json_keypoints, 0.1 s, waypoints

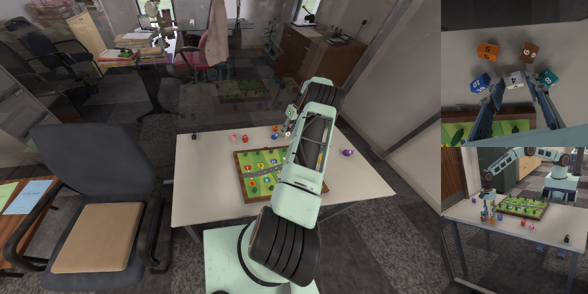R 600 -355 761, 0 0 -100, 21 -98 0, 46. Base. Camera -4 126 1411, 63 -8 -77, -12 -99 0
{"arm": {"points": [599.9, -355.1, 880.7, 593.4, -322.7, 760.8, 606.9, -386.9, 760.6]}, "base": [0.0, 0.0, 0.000]}

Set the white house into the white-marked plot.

{"arm": {"points": [599.6, -355.8, 881.4, 595.7, -333.3, 761.6, 604.7, -376.0, 761.3]}, "base": [0.0, -0.3, 0.000]}
